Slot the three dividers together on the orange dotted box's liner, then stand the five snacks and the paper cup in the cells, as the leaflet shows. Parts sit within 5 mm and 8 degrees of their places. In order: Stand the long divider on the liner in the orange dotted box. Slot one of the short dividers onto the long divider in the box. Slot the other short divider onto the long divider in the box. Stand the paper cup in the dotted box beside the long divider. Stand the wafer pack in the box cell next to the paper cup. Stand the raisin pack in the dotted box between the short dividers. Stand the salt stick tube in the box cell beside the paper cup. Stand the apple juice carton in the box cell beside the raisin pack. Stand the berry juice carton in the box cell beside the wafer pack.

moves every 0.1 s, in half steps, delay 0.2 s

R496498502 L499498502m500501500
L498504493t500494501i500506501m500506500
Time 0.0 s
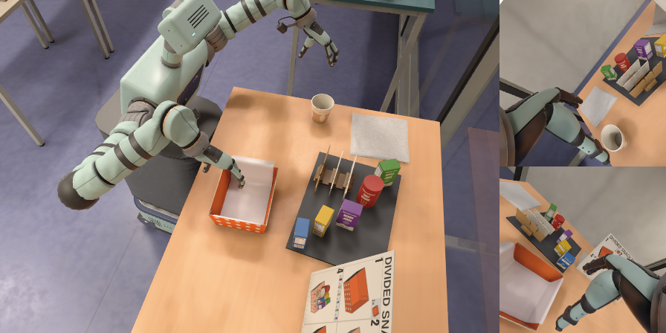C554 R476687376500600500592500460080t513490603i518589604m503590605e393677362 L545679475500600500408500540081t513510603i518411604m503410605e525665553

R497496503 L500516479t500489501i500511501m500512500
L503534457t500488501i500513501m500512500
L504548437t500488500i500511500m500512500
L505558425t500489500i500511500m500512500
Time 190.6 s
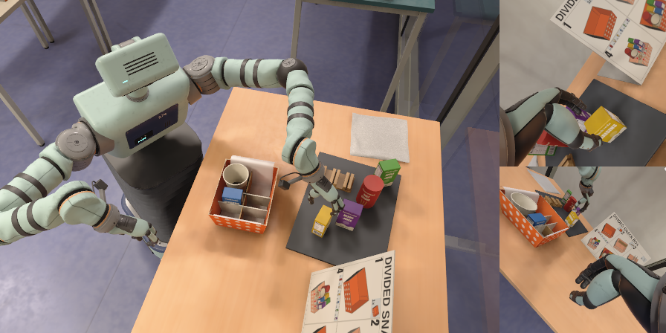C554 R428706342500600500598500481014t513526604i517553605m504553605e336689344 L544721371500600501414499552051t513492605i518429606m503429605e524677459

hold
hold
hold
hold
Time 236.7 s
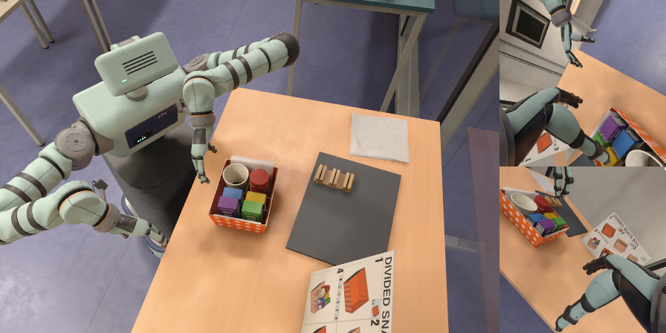C554 R428706343500600500598500481080t513489603i518590604m504589605e336688344 L466696390526596493522501597081t513511603i518411604m503410605e517659463

hold
hold
hold
hold
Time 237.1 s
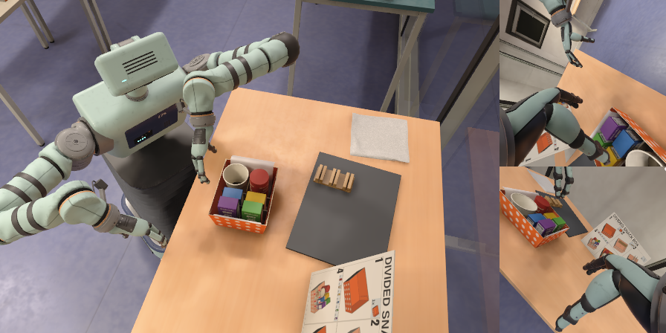C554 R428706343500600500598500481080t513489603i518590604m504589605e336688344 L466696390526596493522501597081t513511603i518411604m503410605e517659463

hold
hold
hold
hold
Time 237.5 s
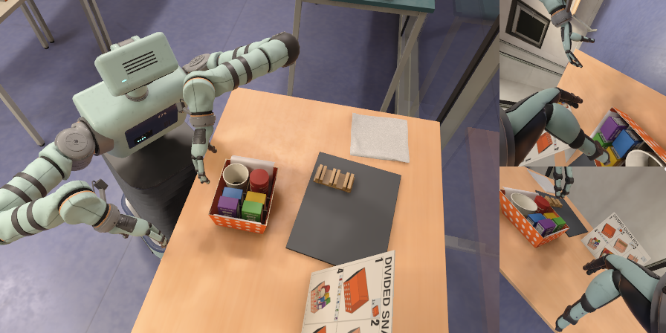C554 R428706343500600500598500481080t513489603i518590604m504589605e336688344 L466696390526596493522501597081t513511603i518411604m503410605e517659463

done
